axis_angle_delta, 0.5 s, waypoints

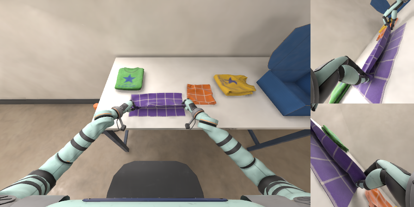R 499 -172 33, 55 18 -81, 77 26 58, 0, tips 12 32 105, 14 43 105, 6 38 53. L 472 127 36, 39 -22 -89, -75 49 -45, 0, tips 15 -34 105, 14 -43 106, 5 -38 53. Base. Head 0 48. Camera 131 0 565, 58 0 -82, 0 -100 0

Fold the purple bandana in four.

right position: -0.7 0.0 -0.6; rotation: 0.25 -0.85 -0.45 7.0; thumb: 0.3 2.5 -1.1; index: 0.5 -2.4 -1.2; middle: 0.0 0.0 0.0
left position: -1.0 0.2 -0.5; rotation: -0.41 -0.67 0.62 16.9; thumb: 0.1 -2.5 -1.2; index: 0.5 2.4 -1.2; middle: 0.0 0.0 0.0
base: 0.0 0.0 0.0
